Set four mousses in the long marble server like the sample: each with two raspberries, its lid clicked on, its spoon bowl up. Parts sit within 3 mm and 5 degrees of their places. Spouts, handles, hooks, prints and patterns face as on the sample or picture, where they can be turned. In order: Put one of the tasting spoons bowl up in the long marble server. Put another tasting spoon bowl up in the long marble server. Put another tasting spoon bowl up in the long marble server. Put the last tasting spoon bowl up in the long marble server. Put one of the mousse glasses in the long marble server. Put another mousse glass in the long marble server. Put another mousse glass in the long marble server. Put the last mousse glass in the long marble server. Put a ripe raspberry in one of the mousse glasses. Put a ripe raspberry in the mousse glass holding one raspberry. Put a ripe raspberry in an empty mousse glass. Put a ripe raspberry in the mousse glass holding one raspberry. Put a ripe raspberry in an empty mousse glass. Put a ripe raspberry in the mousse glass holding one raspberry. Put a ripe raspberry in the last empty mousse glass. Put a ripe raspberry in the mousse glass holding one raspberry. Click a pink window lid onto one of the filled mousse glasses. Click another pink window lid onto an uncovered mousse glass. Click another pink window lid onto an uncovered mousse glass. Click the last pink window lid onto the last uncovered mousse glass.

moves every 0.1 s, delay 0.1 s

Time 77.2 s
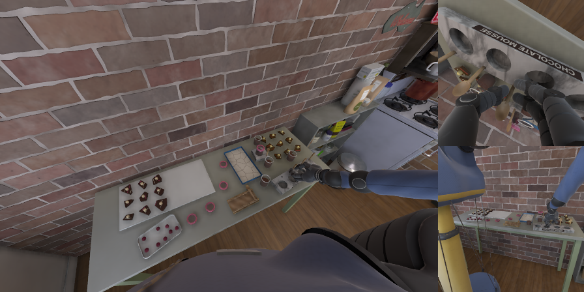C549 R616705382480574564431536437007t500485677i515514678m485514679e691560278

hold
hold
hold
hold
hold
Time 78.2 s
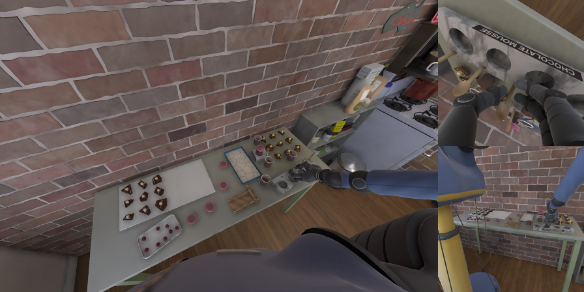C549 R616705382480574564432536437013t500481677i515516678m485518679e691560278

R497482472492501495500e505490477
R485477474487501492500e502492489
R478476477485501491500
R477478480485502490500
R476480482484501490500
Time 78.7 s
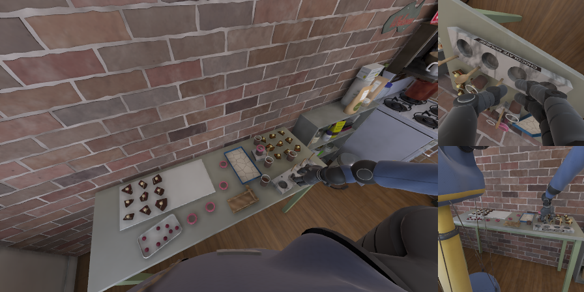C549 R611695368491587549434532431013t500481677i515517678m485518679e693556270

R476482483484501491500
R475485485484501491500
R473490488485501491500
R470493490486501491500
R471495490486502491500
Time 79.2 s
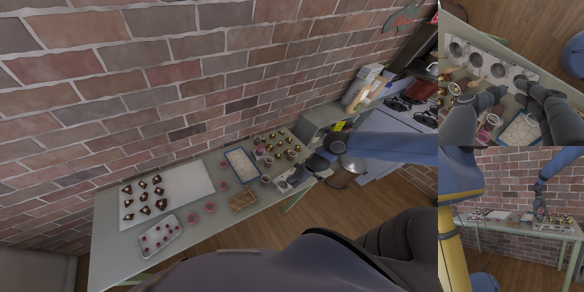C549 R599689358505597524438522425013t500481677i515517678m485518679e686558295

R471496490486502491500
R470497491486501491500e457503574
R469498491486501491500e453502571
R470498492486501491500e452502564
R470499492486501492500e449500558
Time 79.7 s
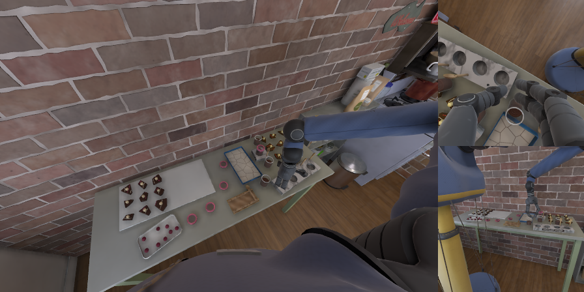C549 R584688352520598500439513422013t500481677i515517678m485518679e666561334

R470500492486501492500e448493555
R470500493486501493500e443488552
R470500494486501493500e444489546
R469503496486502492500e441498542
R468509499485502492500e437506539
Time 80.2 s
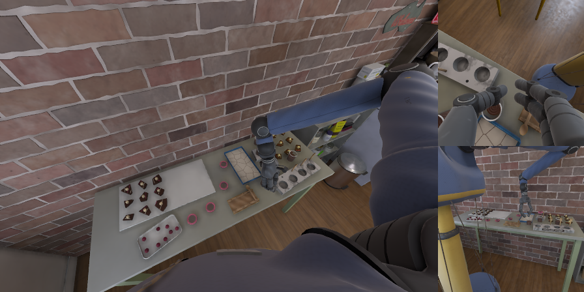C549 R568689347533591475439500421013t500481677i515517678m485518679e636558363

R467513502484501492500e433509536
R466515503484501493500e431511532
R468515503484502493500e433511526
R470516503485502493500e431513522
R474516503488501495500e436511517
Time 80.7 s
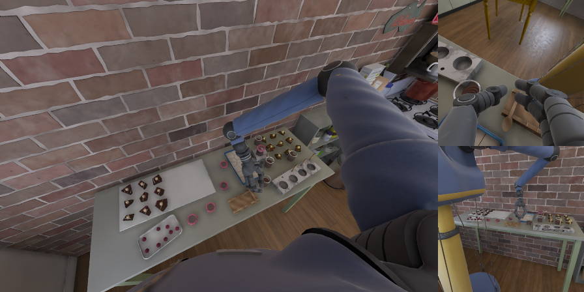C549 R551697347544573448435486425013t500481677i515517678m485518679e599562381

R483517502492501497500e452506510
R492515500e469504506
R497507499
R499501499500500500500
hold
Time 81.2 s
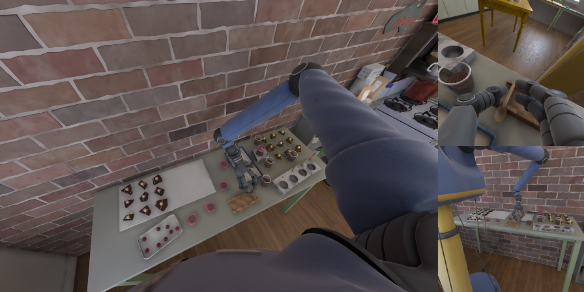C549 R546704348546565440434481427013t500481677i515517678m485518679e577565386

hold
hold
hold
hold
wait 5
R500509499e488502502
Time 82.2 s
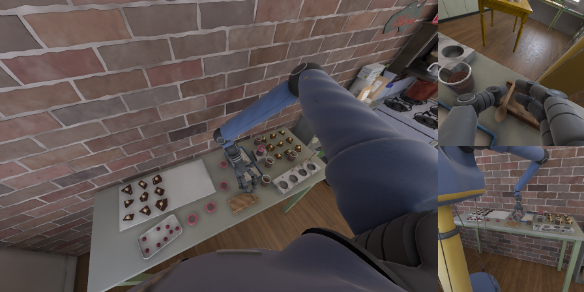C549 R545704348547565440434481428013t500481677i515517678m485518679e576566386

R500518499e479502503
R500517499e483505502
R499511499501500500500
R500506499
hold
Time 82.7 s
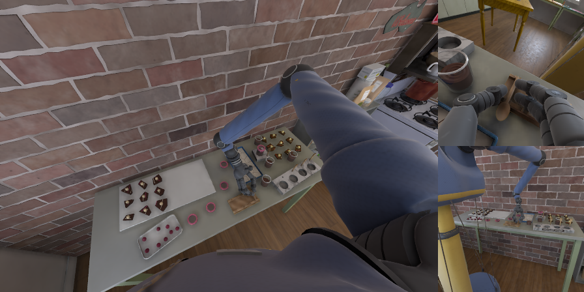C549 R545712348547565440434481428013t500481677i515517678m485518679e570567387

hold
hold
Rt500505500i500496501m500494500
hold
Rt500506500i500495500m500494499
Rt500506499i500494499m500493499
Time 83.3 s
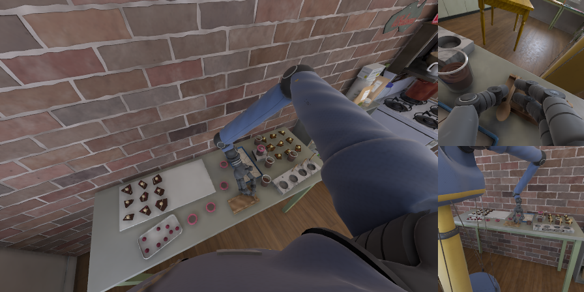C549 R545712348547565440434481427009t500484677i515515678m485515679e570568387

Rt500505500i500494500
Rt500500499i500499499m500499499
hold
Rt500500499
Rm500499500
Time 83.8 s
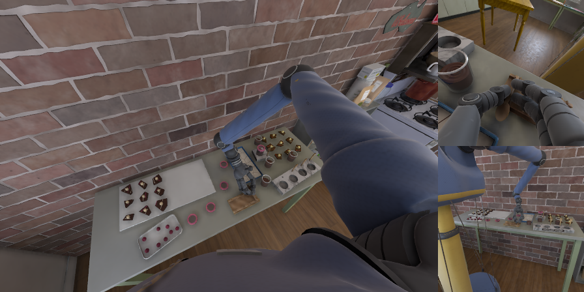C549 R545712348547565440434481427000t500488677i515509678m485511678e570568387

R499497499
R500487499
R502476499503500501500
R510468502511499505500
R519462504518498508500
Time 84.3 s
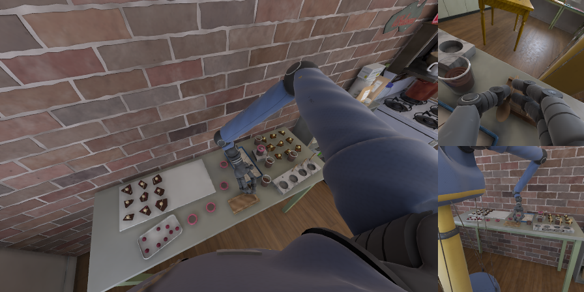C549 R546708348546566441434481427001t500488676i515510677m485511678e574563387

R524462505522498511500
R524466506523498512500e571452476
R525469507523498512500e568458470
R524479507521498510500e562470469
R525489507518499509500e559483467
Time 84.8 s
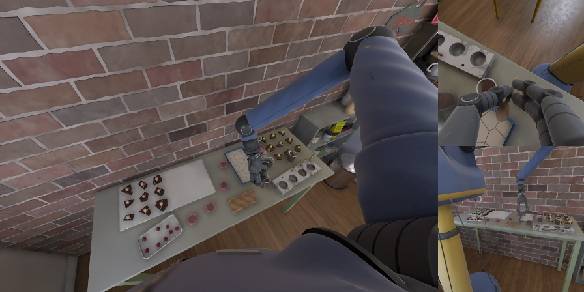C549 R558689354531592476439500421001t500488676i515510677m485511678e610537377

R525494508517499509500e563494462
R524496507516499509500e563502458
R522497505514499507500
R519498504512499506500
R517499504512499506500
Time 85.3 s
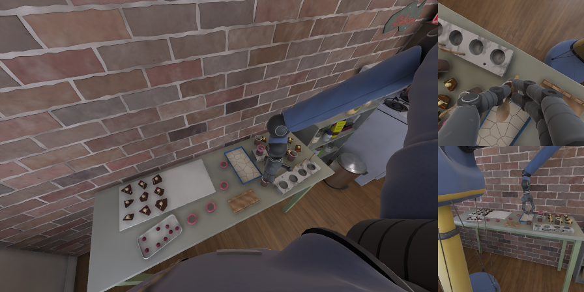C549 R569686359516599504439513422001t500488676i515510677m485511678e641533357

R517499505512499506500
R518499504511499507500
R517501504511499507500
R516503504511499506500e547525433
R515504504510499506500e542526431
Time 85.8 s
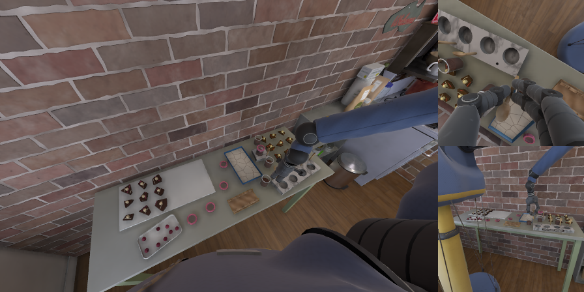C549 R580686363503596527438523425001t500488676i515510677m485511678e668542330

R515504504510499506500e540527427
R515505503511499506500e535529424
R515504504511499507500e530527422
R515506505512498508500
R520508506514498509500
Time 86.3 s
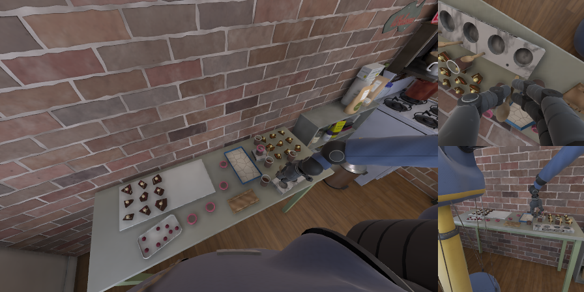C549 R588688367492589544436530429001t500488676i515510677m485511678e686555295

R523511506515498510500
R519512505513498508500
R511514503509499505500
R504511502
R500504501502499501500
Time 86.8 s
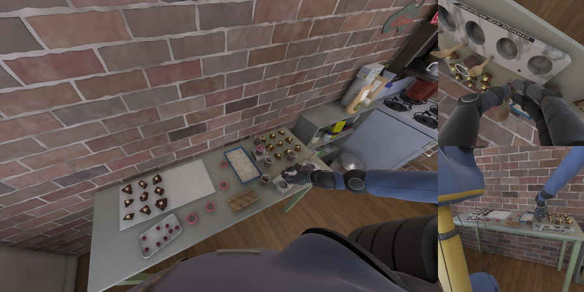C549 R597695372480576562433535435001t500488676i515510677m485511678e691560275

hold
R499499498501500500500
hold
hold
hold
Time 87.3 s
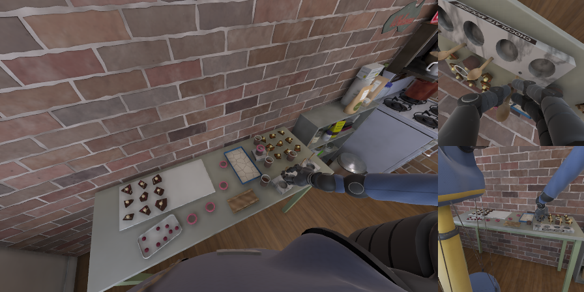C549 R598696372479575563433536435001t500488676i515510677m485511678e691560276

hold
hold
R500498498
hold
hold
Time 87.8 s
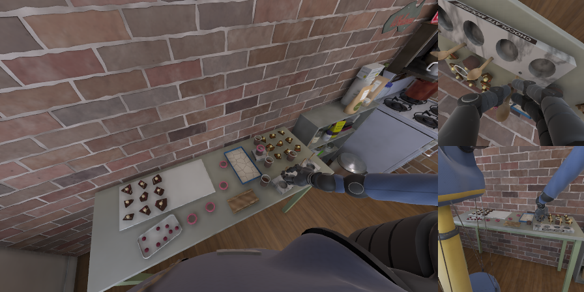C549 R598696371479575563433536435001t500488676i515510677m485511678e691560276

hold
hold
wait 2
R499503498501503503500
R499507498502505506500
R499505498501504505500
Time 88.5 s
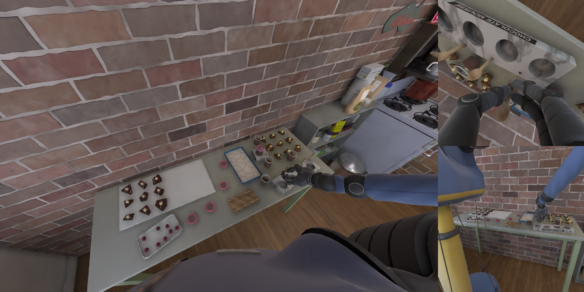C549 R598697371479574564431535436001t500488676i515510677m485511678e691560277

hold
R499498499501500500500
hold
hold
hold
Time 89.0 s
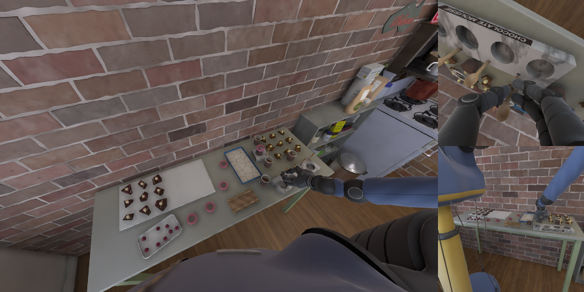C549 R598698371478572565428532439001t500488676i515510677m485511678e691560279

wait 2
R499501498
R499503498
R499505499
R499506499
R499507499
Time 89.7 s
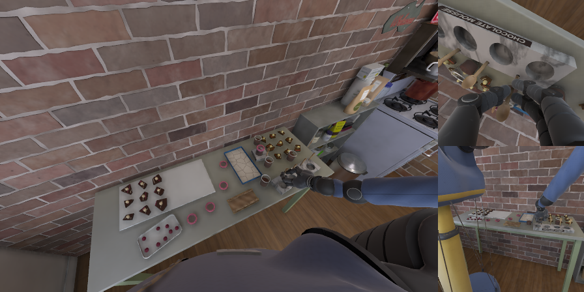C549 R598700371478572565428532439001t500488676i515510677m485511678e690560282

R499507499
R500507498e498503504
R500506498e498503502
Re499502501
hold
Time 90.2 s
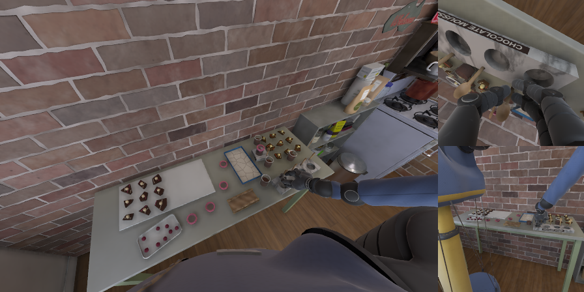C549 R598704371478573565428532439001t500488676i515510677m485511678e689561286

R498499499
hold
hold
hold
R500498499
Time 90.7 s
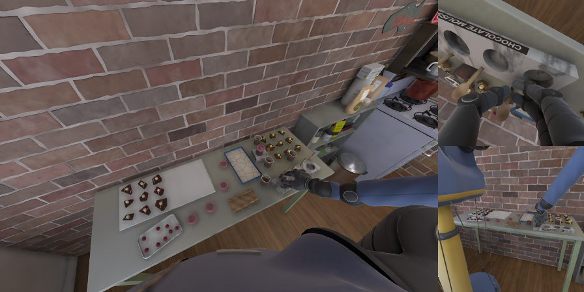C549 R598705371478572565428532439001t500488676i515510677m485511678e689562287

hold
hold
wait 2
Rm500499500
Rt500498500i500502500m500502500
Rt500497500i500503500m500503500
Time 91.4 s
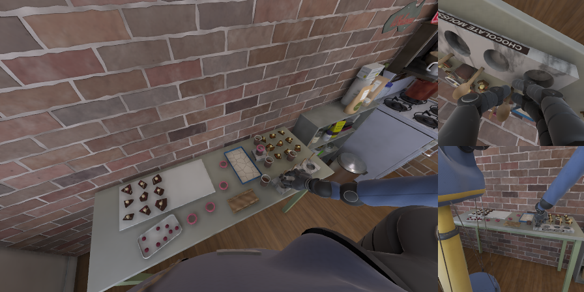C549 R598705371478572565428532439001t500488676i515510677m485511679e689562287

Rt500495500i500505500m500505500
Rt500495500m500505500
Ri500504500
Ri500502501
Ri500502501
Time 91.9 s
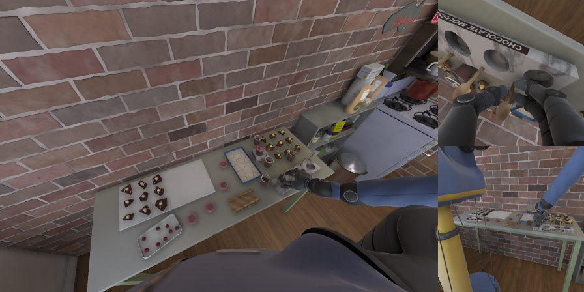C549 R598705371478572565428532439012t500482676i515516677m485517678e689562287

hold
hold
hold
Ri500502501
hold
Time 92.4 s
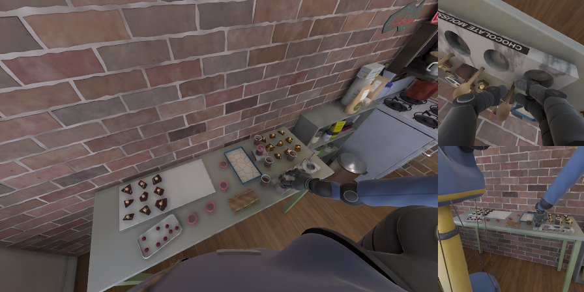C549 R598705371478572565428532439013t500481676i515516678m485517679e689562287

Ri500503501
hold
hold
hold
R505492489t500498501i500505501m500502500
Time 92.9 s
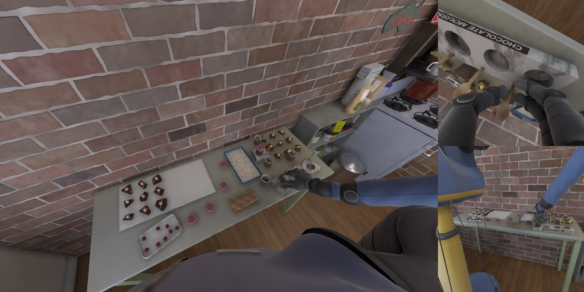C549 R598705371478572565428532439013t500481676i515516678m485517679e689562287

R509482481499499500500t500490500i500515500m500510499e510489465
R504464483498497497500t500482500i500519500m500518500
R494453491496494494500t500476500i500523500m500524500
R483466498492490489500t500479500i500519500m500522500
R475486501489486486500
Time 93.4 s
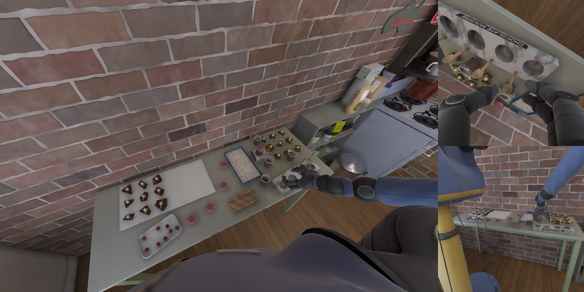C549 R598690365479577560434534433055t500461677i515539679m485537678e693556269

R472495504488483484500
R472497504487482484500
R471497503486481485500t500499500e483510564
R471497502485481486500e477511571
R471497501485480487500e471509573
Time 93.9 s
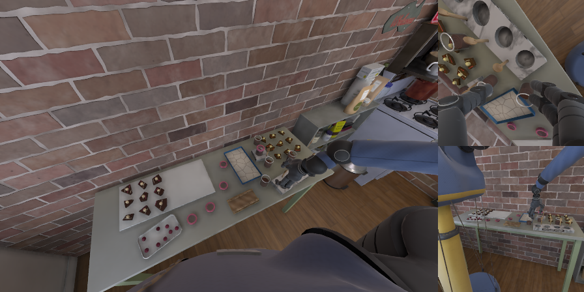C549 R584688365486592535470530409073t500452677i515547678m485547678e688559290

R470497502485479487500e466507576
R470498502484479488500
R469500502483478490500
R473504501485481492500
R484513500491489495500
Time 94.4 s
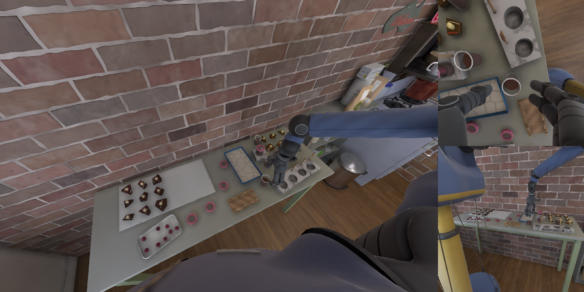C549 R570689364497600505513505401073t500451677i515547678m485548678e670562328

R494517499
R500510497
R500502498
hold
R498499500
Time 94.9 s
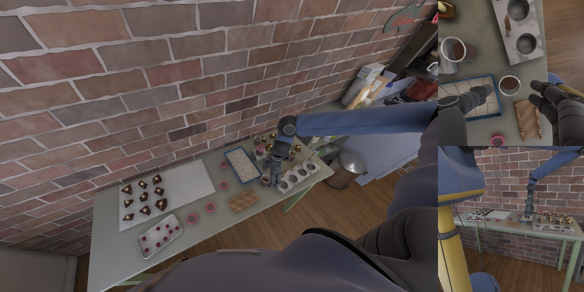C549 R567694364500600500520500402073t500451677i515547678m485548678e662565338

hold
hold
hold
hold
hold
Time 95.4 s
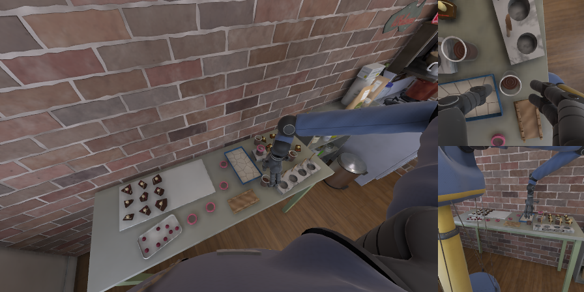C549 R567694364500600500520500402073t500451677i515547678m485548678e662565338

R500509500t500506500i500494500m500494500
R500519501t500512500i500488500m500488500
R499520501t500512500i500488500m500488500e498507502
R499515500t500511500i500489500m500488500e497505502
R499507499t500504499i500497499m500497499
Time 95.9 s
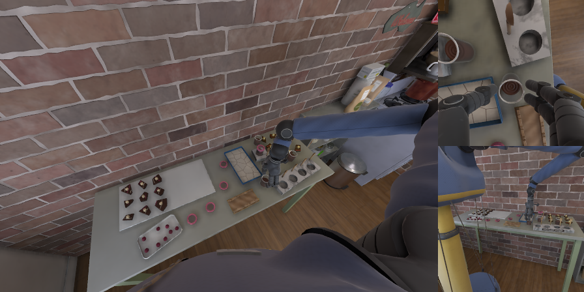C549 R567702365500600499520499402052t500463677i515537678m485537678e660568339

R500501498t500503500i500497500m500497500
R500499498501501500500t500503499i500498499
Rt500508498i500494499m500493499
Rt500512497i500491498m500490498
Rt500512497
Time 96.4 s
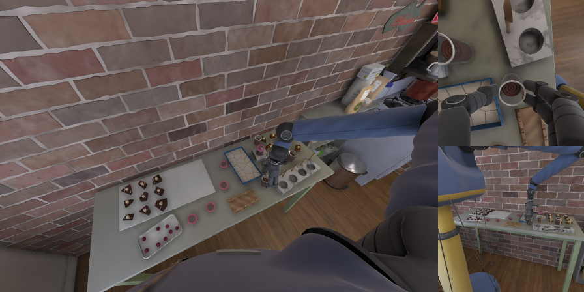C549 R568703365500600500519500402044t500466676i515532678m485534678e660569339

Ri500492498m500490498
R499498499
R499497499
R500489499500499500500
R504479498500498500500
R515472496500493500500
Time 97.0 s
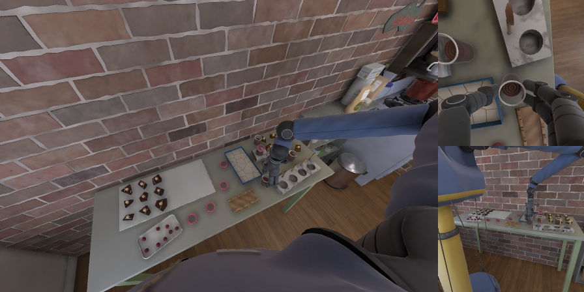C549 R568700365500600500520500402043t500467676i515532678m485533678e661568339

R526471494500488500500
R537479492500485500500
R542490491500485500500
R540495492500486500500e522491462
R532498494500489499500
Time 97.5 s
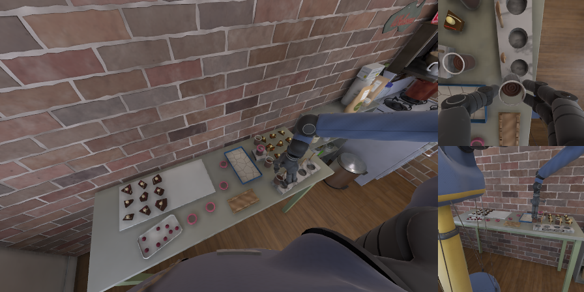C549 R584691362500600500540500408043t500467676i515532678m485533678e674561321

R521503496500493499500
R511507497500496499500
R504505498
R500500499500500500500
hold
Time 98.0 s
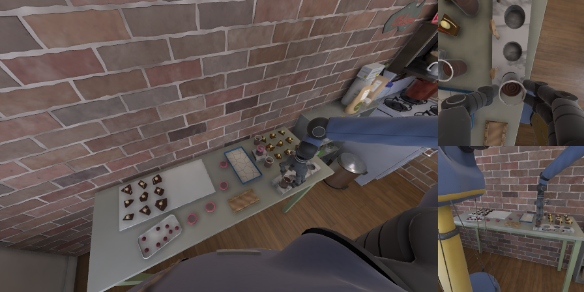C549 R595693361500600500552500414043t500467676i515532678m485533678e679560313

hold
hold
hold
hold
R498504500499500500500
R497510501499499500500
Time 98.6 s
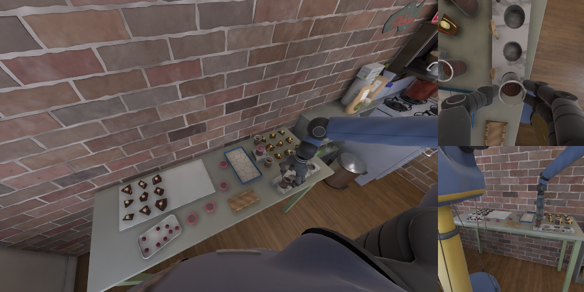C549 R595693361500600500551500414043t500467676i515532678m485533678e679560313

R498513500
R499512499
R500510499
R500509498
R499505498
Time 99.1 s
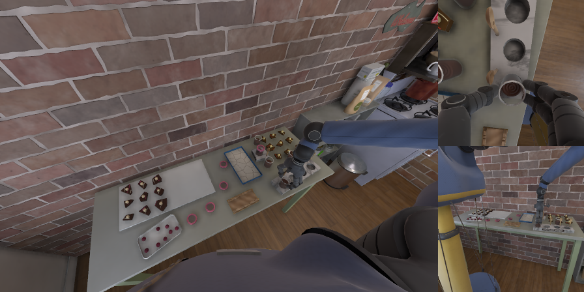C549 R594701361500600499552499415043t500467676i515532678m485533678e677562316

hold
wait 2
Rt500506499i500496499m500495499
R499499499500499500500t500499500i500499500m500499500
Rt500498500i500501500m500502500
R499497499t500497500i500503500m500503500
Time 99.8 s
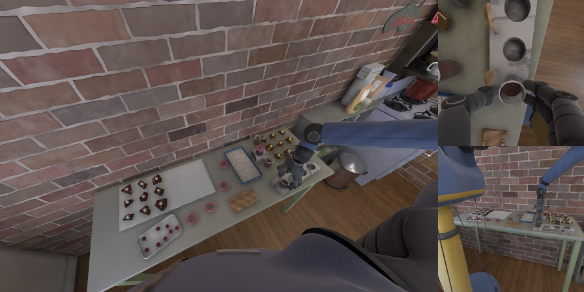C549 R594701361500600499553499415045t500466676i515532678m485534678e677563316

R499485500500499499500t500497500i500504500m500504500
R497471504500495499500t500493500i500509500m500507500
R492463515500483500500t500488500i500513500m500511500
R488462526500470500500e494487513
R484471537500464500500
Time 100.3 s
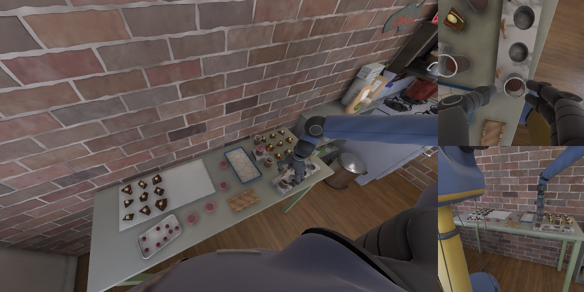C549 R593691365500600500563499422061t500458676i515541678m485542678e677560316

R481483543499462500500
R481494546499461500500
R482502545500462500500e476500534
R483511540501465500500e476501532
R485518533502468500500e477505528
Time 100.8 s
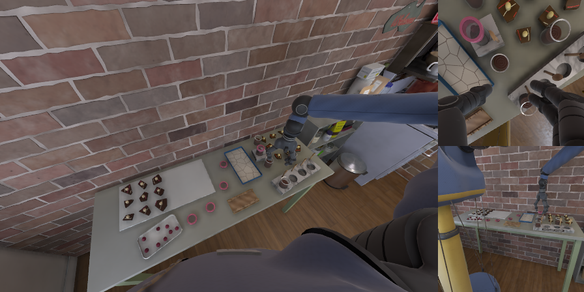C549 R585684386500600499597499476073t500452676i515547678m485547678e666557333

R490521521501477500500e484507519
R495517510501488500500
R498510503
R499502500501499500500
hold
